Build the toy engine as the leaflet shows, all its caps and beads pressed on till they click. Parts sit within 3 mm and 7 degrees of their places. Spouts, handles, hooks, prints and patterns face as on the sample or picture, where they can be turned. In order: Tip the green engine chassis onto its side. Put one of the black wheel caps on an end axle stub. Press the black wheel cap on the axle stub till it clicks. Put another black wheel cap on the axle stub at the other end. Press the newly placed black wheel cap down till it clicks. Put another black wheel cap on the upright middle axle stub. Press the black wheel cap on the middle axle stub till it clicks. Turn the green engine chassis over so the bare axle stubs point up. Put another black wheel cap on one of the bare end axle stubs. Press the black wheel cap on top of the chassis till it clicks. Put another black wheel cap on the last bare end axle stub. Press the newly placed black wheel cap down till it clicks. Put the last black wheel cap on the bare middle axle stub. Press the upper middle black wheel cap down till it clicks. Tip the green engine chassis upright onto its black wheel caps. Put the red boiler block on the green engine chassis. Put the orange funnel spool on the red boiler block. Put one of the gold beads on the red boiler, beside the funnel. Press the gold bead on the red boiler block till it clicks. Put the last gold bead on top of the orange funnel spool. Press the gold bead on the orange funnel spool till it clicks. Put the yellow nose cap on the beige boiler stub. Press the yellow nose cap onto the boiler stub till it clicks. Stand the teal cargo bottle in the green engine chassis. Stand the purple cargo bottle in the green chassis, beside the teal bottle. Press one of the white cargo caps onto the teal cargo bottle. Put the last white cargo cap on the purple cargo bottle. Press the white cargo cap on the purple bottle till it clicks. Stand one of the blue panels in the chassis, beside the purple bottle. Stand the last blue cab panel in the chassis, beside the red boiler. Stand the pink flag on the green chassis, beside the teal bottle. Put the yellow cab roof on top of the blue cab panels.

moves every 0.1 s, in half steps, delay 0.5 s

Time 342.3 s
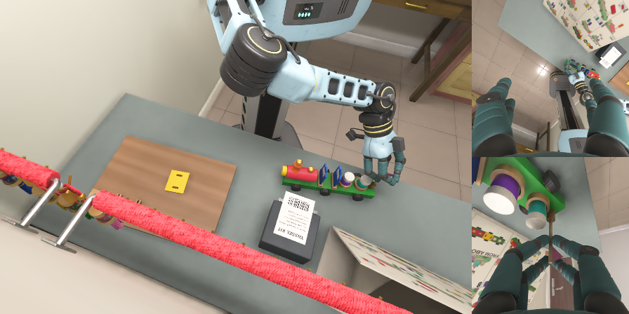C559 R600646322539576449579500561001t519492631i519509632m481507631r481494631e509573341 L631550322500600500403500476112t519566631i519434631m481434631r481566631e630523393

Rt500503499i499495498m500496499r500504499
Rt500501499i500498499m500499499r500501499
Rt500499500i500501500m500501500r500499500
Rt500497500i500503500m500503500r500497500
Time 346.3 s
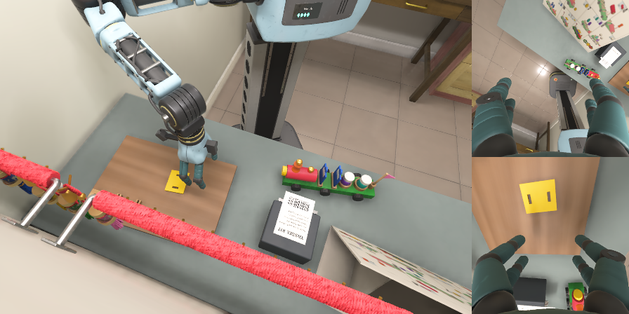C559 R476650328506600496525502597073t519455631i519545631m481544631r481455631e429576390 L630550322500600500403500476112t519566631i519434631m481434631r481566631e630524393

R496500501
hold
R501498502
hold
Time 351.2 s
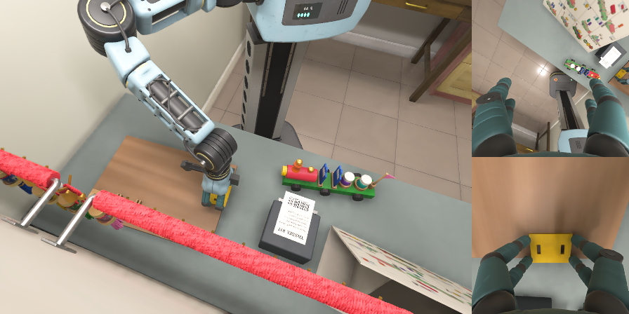C559 R495664317500600500527500596059t518463631i519538631m481538631r481463631e445573362 L631550322500600500403500476112t519566631i519434631m481434631r481566631e630524393

R513496499498500494500t500492500i500507500m500507500r500493500
R520498496497500488500t500494500i500504500m500505500r500495500
R526504494496500484500t500497500
R524510495497500486500t500506500i500495500m500495500r500505500
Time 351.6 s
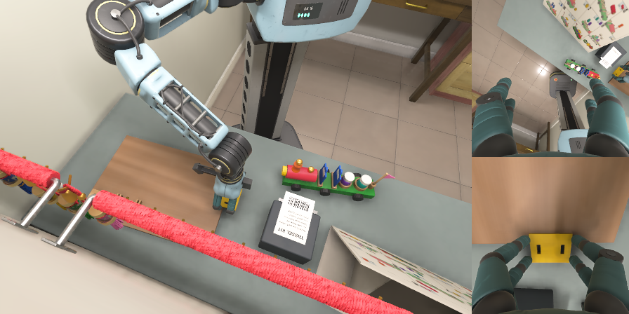C559 R500664316500600500529500596062t518462631i519540631m481539631r481461631e448574359 L631550321500600500403500476112t519566631i519434631m481434631r481566631e630524393

R518510497496500491500t500510500m500490500r500505500
R513512499t500506500m500495500r500505500
R506508500t500505500i500495500m500495500r500505500
R503504501499500498500t500499500i500499500m500496500r500505500
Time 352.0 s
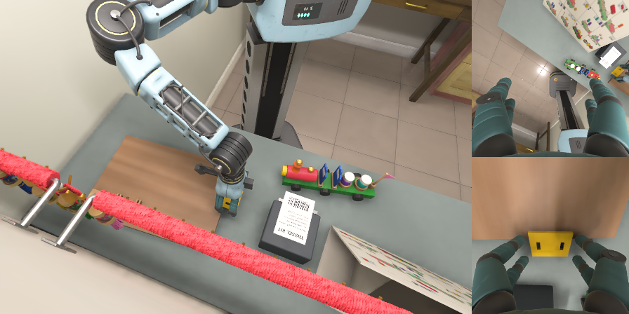C559 R503664315505600499529500596074t519455631i519545631m481545631r481456631e448574359 L631550322500600500403500476112t519566631i519434631m481434631r481566631e630524393

Rt500503500i500496500r500503500
Rt500505500i500492500m500494500r500506500
Ri500493500
Rt500506499i500491499m500494499r500505499
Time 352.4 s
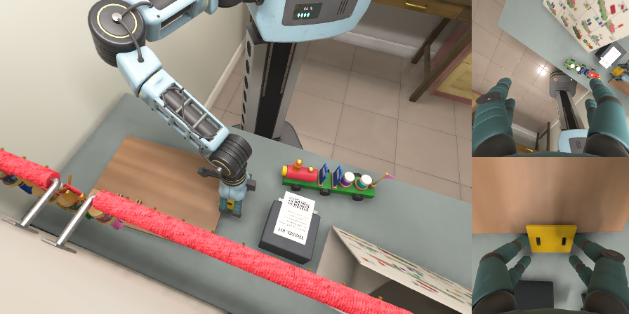C559 R505666314508600498529500596063t519462631i519541631m481538631r481461631e448575359 L631550321500600500403500476112t519566631i519434631m481434631r481566631e630524393

Rt500506499
hold
R499494503i500491500r500501500
R500472504500506500500
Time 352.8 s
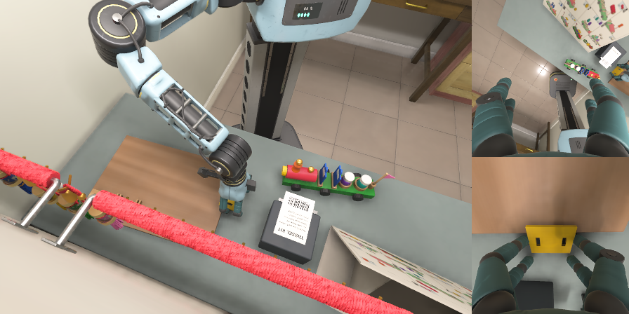C559 R505666314509600497529500596062t519462631i519540631m481533631r481466631e448575359 L631550322500600500403500476112t519566631i519434631m481434631r481566631e630524393

R501442504498514501500
R509408505496528501500t500505500i500492500m500501500r500499500
R519386505494544500500t500504500i500493500
R545386510491558499500m500502500e499464503
R572400514489568500500m500501500
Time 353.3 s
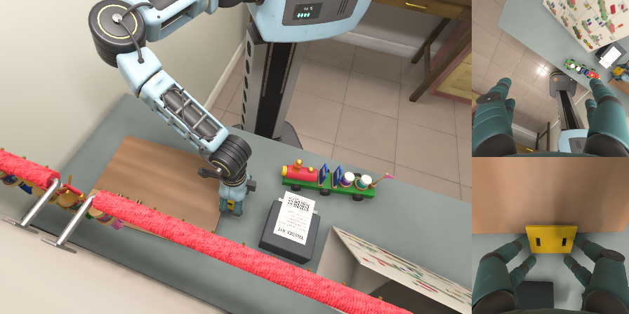C559 R505666314509600498529500596061t519463631i519540631m481529630r481469630e448575359 L631550321500600500403500476112t519566631i519434631m481434631r481566631e630524393

R601420520488574498500t500505500i500491500m500499500r500501500
R621434523488576496500t500506500i500490500m500498500r500502500
R633444527487576494500i500490499
R638448527485576495500m500498500
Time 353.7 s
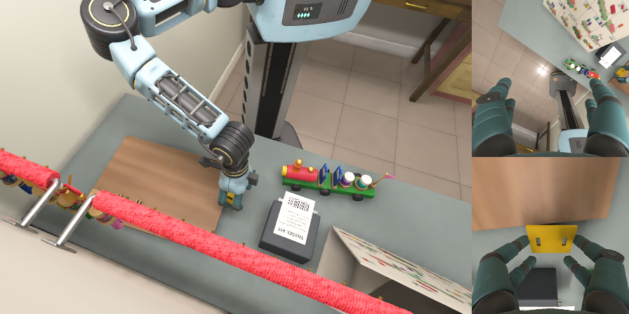C559 R507652315508599494544502590062t519463631i519541631m481530630r481469630e445571362 L630550322500600500403500476112t519566631i519434631m481434631r481566631e630524393

R638452529486576493500m500499500e616470435
R640452528485574489500i500492499m500501500r500499500e628468443
R640452528483574485500t500505499
R638458529481574486500i500493499m500502500r500498500
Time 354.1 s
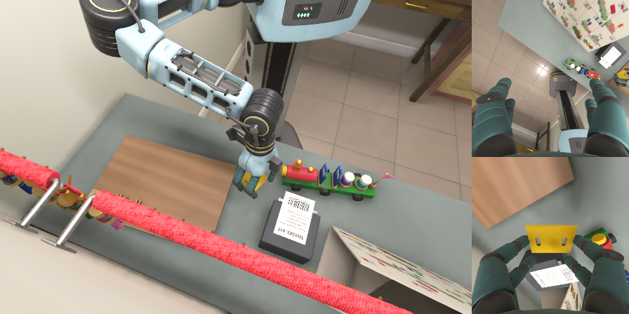C559 R522639317504599485575507566061t519463631i519540631m481529630r481469630e453566354 L631550321500600500403500476112t519566631i519434631m481434631r481566631e630524393

R629478526481570486500i500493500m500502500
R613502524484562487500t500504500r500498500
R581530520489544489500i500493500
R548548513e562522495
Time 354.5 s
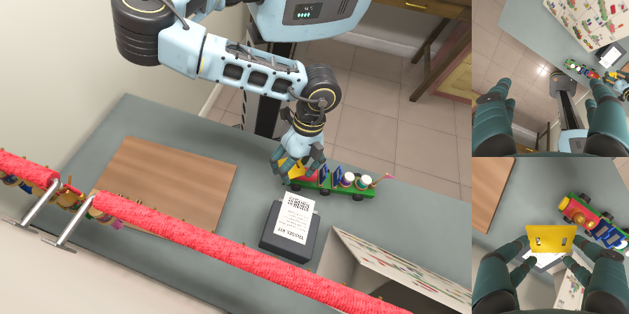C559 R544632321500597476595508530061t519463631i519540631m481529630r481470630e473561345 L631550321500600500403500476112t519566631i519434631m481434631r481566631e630524393

R522544506496510495500t500505500i500491500m500499500r500502500
Rt500506500i500489500m500497500r500503500
Rt500507500r500504500
Rr500502500
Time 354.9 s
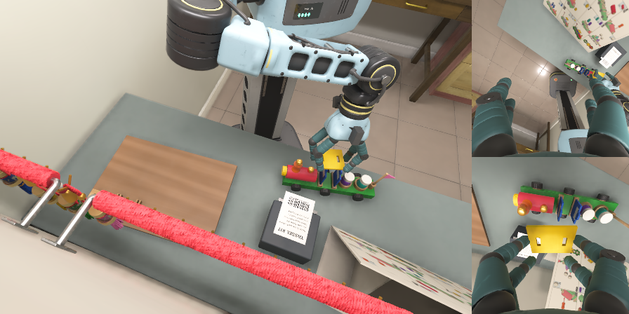C559 R563629324495595468600503493062t519463631i519541631m481530630r481468630e493561341 L631550322500600500403500476112t519566631i519434631m481434631r481566631e630524393

Rt500506499i500491499
Rt500505499i500492499m500501500r500498500
Rt500504499i500493499m500503500r500497500
Rt500503500i500494500m500504501r500496501
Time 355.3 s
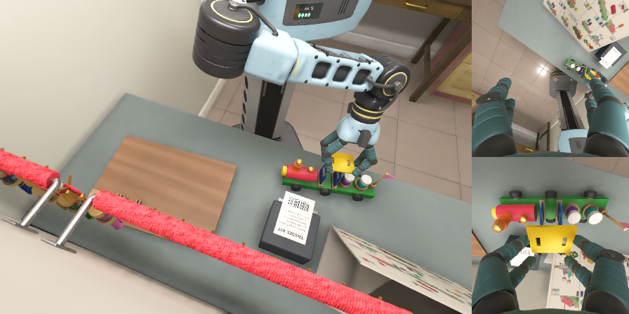C559 R568635325495594466599500485061t519463631i519540631m481529630r481469630e497563341 L631550322500600500403500476112t519566631i519434631m481434631r481566631e630524393

R496498501i500495500m500504500r500496500
Ri500494500m500502500r500498500
R496498500t500506500i500490500m500498500r500502500
R496500501t500508499i500487499m500494499r500506499
Rt500509499i500486499m500493499r500508499
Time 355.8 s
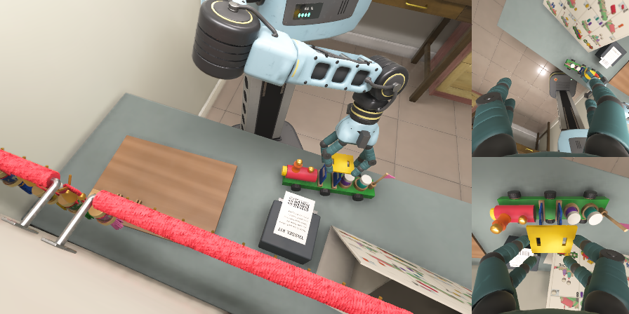C559 R568635325495594466599500486061t519463631i519541631m481530630r481469631e497563341 L631550322500600500403500476112t519566631i519434631m481434631r481566631e630524393

Rt500508499i500487499m500495499r500505499
Rt500506499i500490499m500499500r500501500
Rt500504500i500492500m500504501r500496501
Rt500503500i500494500m500506501r500493501
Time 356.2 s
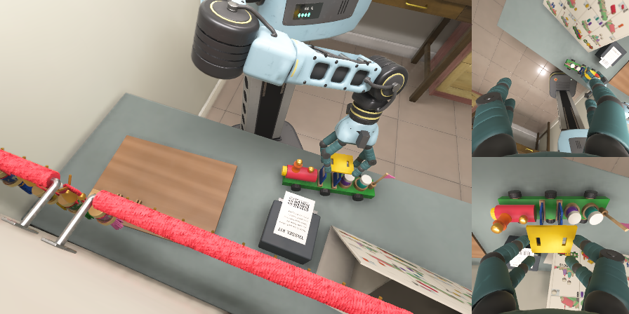C559 R568635325495594466599500486061t519463631i519540631m481530631r481469631e496563341 L631550322500600500403500476112t519566631i519434631m481434631r481566631e630524393

Rt500502500i500495500m500507501r500493501
Ri500496500
Rt500505500i500492500m500501500r500501500
Rt500508499i500488499m500494499r500506499
Rt500510499i500485499m500491499r500509499
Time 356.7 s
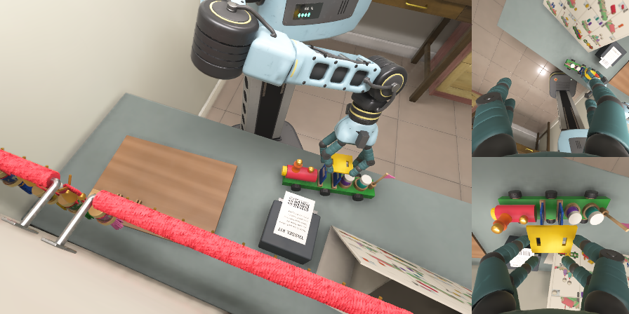C559 R567635325495594466599500486061t519463631i519540631m481527630r481471630e496563341 L631550322500600500403500476112t519566631i519434631m481434631r481566631e630524393

Rt500509499
Rt500507499i500488499m500497499r500502499
Rt500505499i500491499m500503500r500497500
Rt500504500i500493500m500506501r500494501
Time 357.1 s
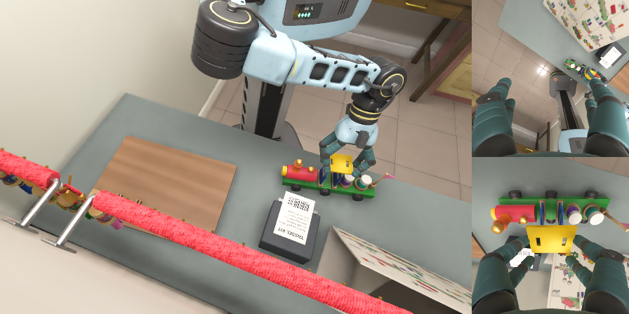C559 R567635325495594466599500486061t519463631i519540631m481531631r481468631e496563341 L631550322500600500403500476112t519566631i519434631m481434631r481566631e630524393

Rt500503500i500494500m500507501r500493501
R499508503t500502500i500496500m500506501r500494501
R499526503t500503500i500495500
R501540504501498497500t500505500i500491500m500499500r500501500
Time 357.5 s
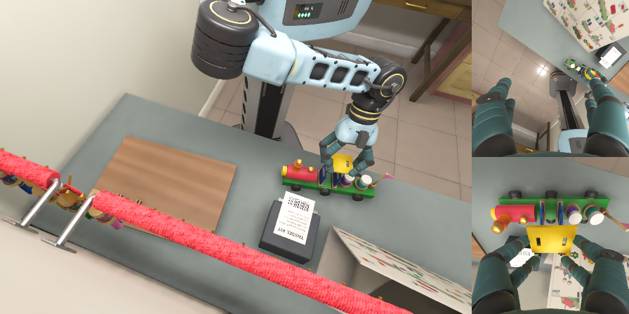C559 R567635325495594466599500486061t519463631i519540631m481525630r481473630e496563341 L631550322500600500403500476112t519566631i519434631m481434631r481566631e630524393

R501546504t500508499i500487499m500494499r500507499
R501542504t500509499i500485498m500491498r500509498
R500534504i500486499m500493499r500507499
R499522503t500507500i500489499m500499500r500501500
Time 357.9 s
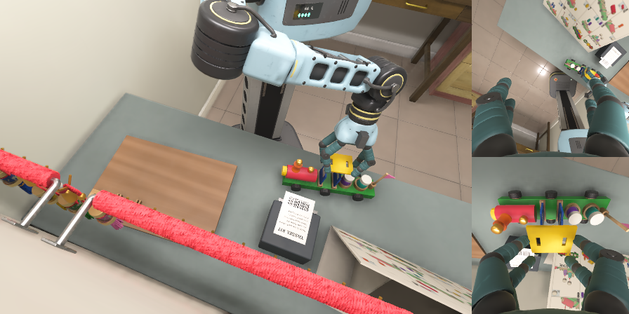C559 R567637325495594466599500486062t519463631i519541631m481532631r481467631e497563341 L631550322500600500403500476112t519566631i519434631m481434631r481566631e630524393

Rt500505500i500491500m500504501r500496501
Rt500504500i500493500m500506501r500494501
Rt500504500i500495500m500506501r500494501
Rt500503500i500496500m500505501r500495501
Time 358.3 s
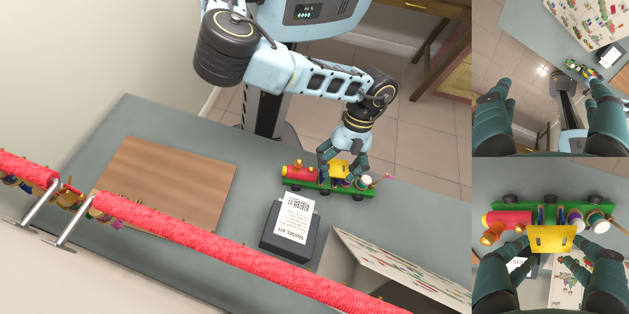C559 R568643325496594467599499486060t519463631i519540631m481525630r481473630e497567340 L631550321500600500403500476112t519566631i519434631m481434631r481566631e630524393

Ri500494500m500503500r500497500
Rt500505499i500491499m500498499r500501499
R499502503t500508499i500488499m500494499r500506499
R499504503t500509499i500486499m500493499r500507499
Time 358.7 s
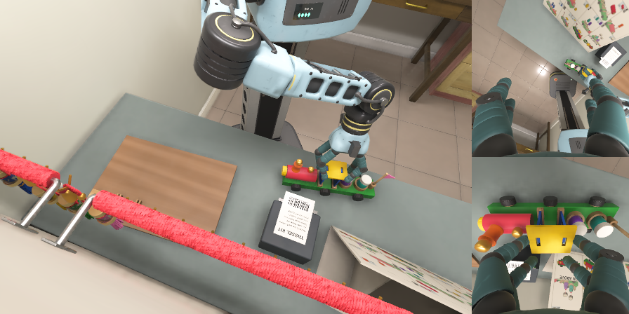C559 R568645325497594467599499486061t519463631i519540631m481530631r481469631e497568340 L631550322500600500403500476112t519566631i519434631m481434631r481566631e630524393

R499508503t500508500i500487499
R499510503t500506500i500490499m500499500r500501500
R498510501t500504500i500492499m500504500r500496500
Ri500494500m500506501r500494501
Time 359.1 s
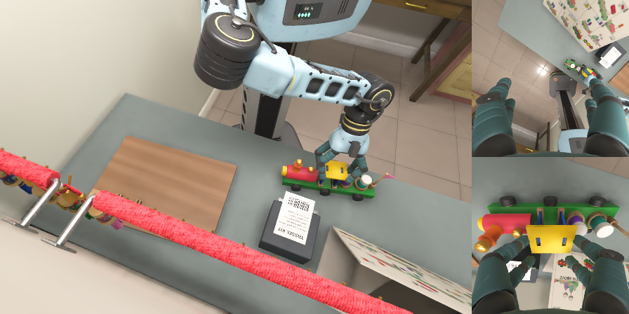C559 R568645325496594467599499486061t519463631i519540631m481530630r481468631e497568340 L631550322500600500403500476112t519566631i519434631m481434631r481566631e630524393

Rt500503500i500495500m500506501r500494501
Rm500505501r500495501
Ri500494500m500501500r500498500
Rt500506500i500490500m500497500r500503500
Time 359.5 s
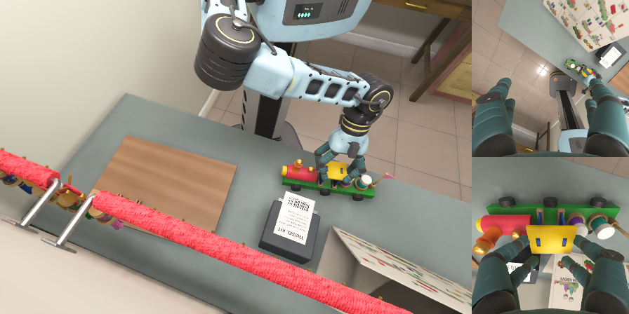C559 R568646325497594467599499487061t519463631i519540631m481526630r481472630e498569340 L631550322500600500403500476112t519566631i519434631m481434631r481566631e630524393

Rt500507499i500488499m500494499r500506499
Rt500511499i500482499m500489498r500512498
Rt500512499i500481498m500489498r500511498
R499502503t500510499i500483499m500494499r500506499
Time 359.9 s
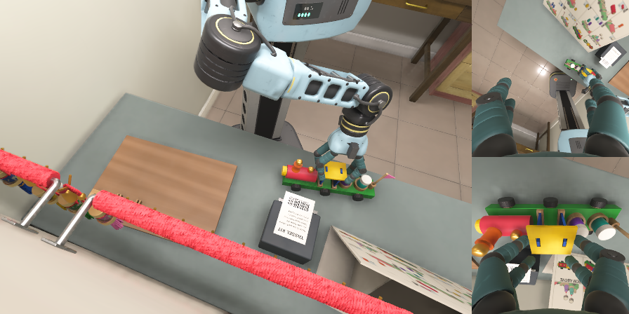C559 R568646325497594467599499487062t519463631i519541631m481532631r481466631e497569340 L631550322500600500403500476112t519566631i519434631m481434631r481566631e630524393

R498504501503500501500t500507499i500487499m500502500r500498500
R500508500505500502500t500505500i500490500m500507501r500493501
R500508500507500502500t500504500i500492500m500509501r500491501
R500508500507500502500t500503500i500494500m500508501r500492501
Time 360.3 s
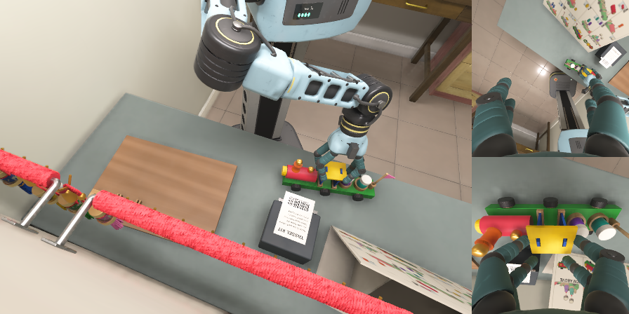C559 R568647325497594467599499487060t519464631i519540631m481523630r481476630e497569340 L631550322500600500403500476112t519566631i519434631m481434631r481566631e630524393

Rt500504500
Rt500507499i500490499m500499500r500501500
R498506501t500510499i500485499m500492499r500508499
Rt500512498i500482498m500489498r500511498
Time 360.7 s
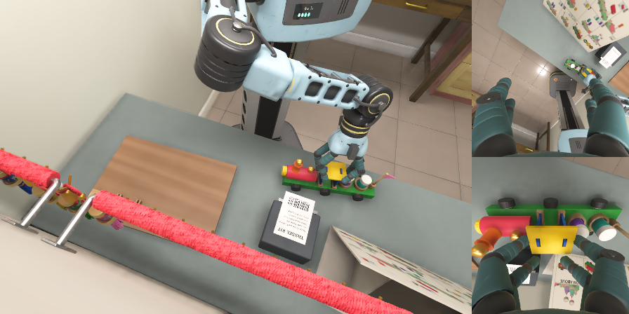C559 R568647325496595469599499486061t519463631i519540631m481526630r481472630e498569340 L631550322500600500403500476112t519566631i519434631m481434631r481566631e630524393

Rt500511499m500492499r500508499
Rt500509499i500486499m500499500r500501500
R501504502t500504500i500493500
R501502502t500499500i500499500m500503500r500497500
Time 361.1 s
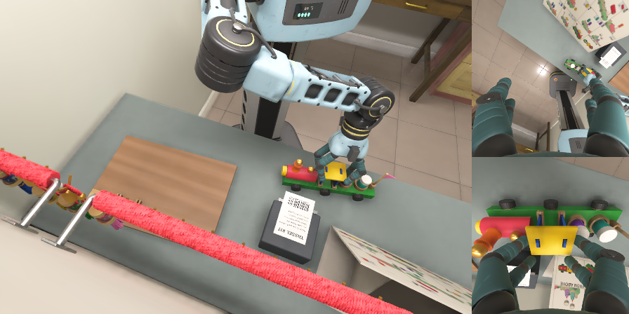C559 R568647325496596471599500486061t518463631i519540631m481528630r481470630e498570340 L631550322500600500403500476112t519566631i519434631m481434631r481566631e630524393

R501500502t500498500i500502500m500504500r500496500
R501498502t500496500i500504500m500506500r500494500
R501496502t500491500i500510500m500517501r500483501
Rt500491500i500508500m500517501r500484501
R501484502t500497500i500502500m500514501r500487501
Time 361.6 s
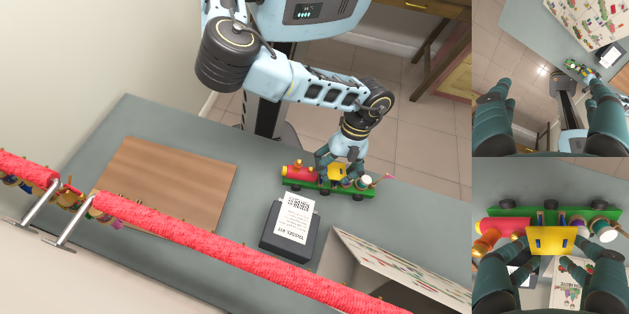C559 R568647325496596471599500486061t518463631i519540631m481523630r481476630e498570340 L631550322500600500403500476112t519566631i519434631m481434631r481566631e630524393

R498466501500498500500i500497500
R498438501502492499500i500496500m500504500e490466502
R498410501503486501500r500498500
R503394507505474502500t500501500
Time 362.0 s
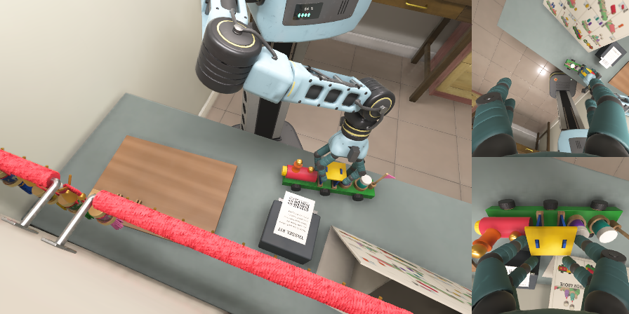C559 R568647325496596471599500486073t518457631i519546631m481533630r481466630e498570340 L631550321500600500403500476112t519566631i519434631m481434631r481566631e630524393

R512390519507464502500
R524404534509452501500
R537426550512440502500
R543452554511438500500
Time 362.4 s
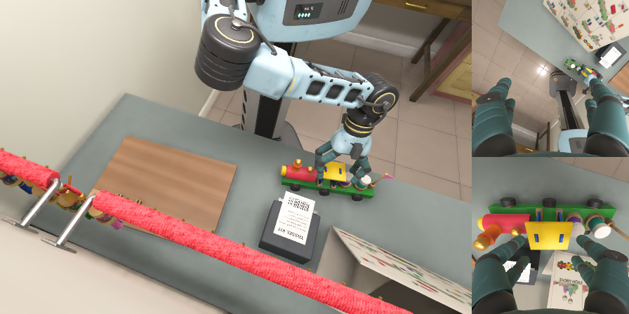C559 R568641325497596471599500488074t518455631i519545631m481543631r481457631e496566340 L631550322500600500403500476112t519566631i519434631m481434631r481566631e630524393

R539474549509446501500
R527488536506462500500
R515496522
hold
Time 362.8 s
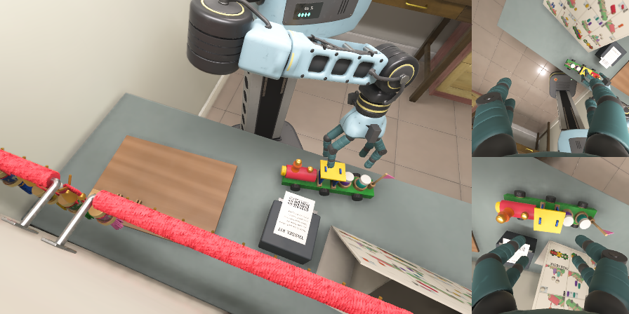C559 R571625328501597475600501509073t518456631i519545631m481543631r481456631e494559341 L631550322500600500403500476112t519566631i519434631m481434631r481566631e630523393

hold
hold
hold
hold
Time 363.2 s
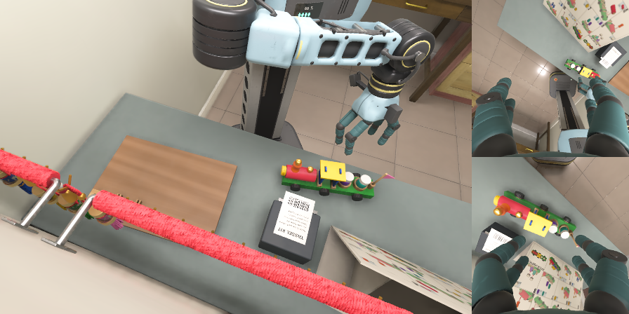C559 R577621335507598480593500536073t518456631i519545631m481543631r481456631e497559341 L631550322500600500403500476112t519566631i519434631m481434631r481566631e630523393

hold
hold
hold
hold
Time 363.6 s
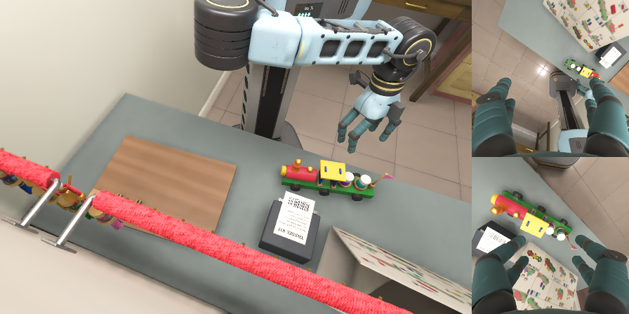C559 R577621336508598481593500538073t518456631i519545631m481543631r481456631e497559341 L631550322500600500403500476112t519566631i519434631m481434631r481566631e630523393

hold
hold
hold
hold
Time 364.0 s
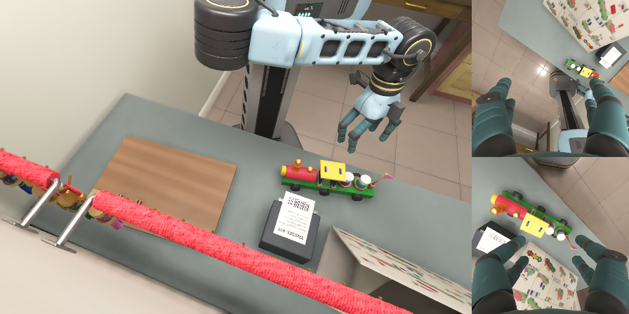C559 R577621336508598481593500538073t518456631i519545631m481543631r481456631e497559341 L631550322500600500403500476112t519566631i519434631m481434631r481566631e630523393

hold
hold
hold
hold
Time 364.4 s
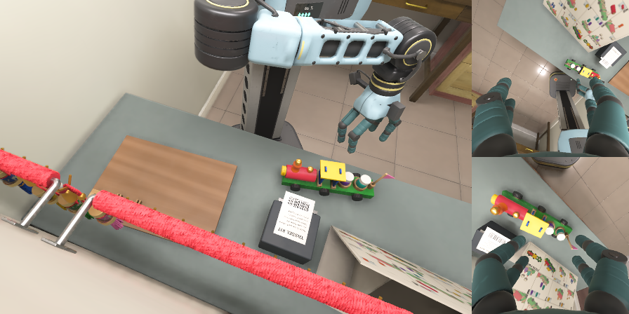C559 R577621336508598481593500538073t518456631i519545631m481543631r481456631e497559341 L631550322500600500403500476112t519566631i519434631m481434631r481566631e630523393

done
